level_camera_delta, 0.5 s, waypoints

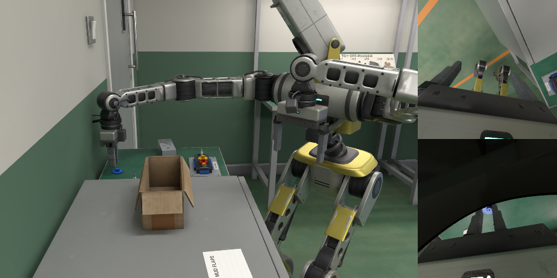R -316 464 1154, 0 100 0, 0 0 100, 21. L 226 314 863, 0 100 0, -73 0 69, 110. Base. Camera 503, 0 31 95, 100 -1 0

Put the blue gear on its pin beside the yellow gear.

R509520502501500501500 L500500500 B500500500
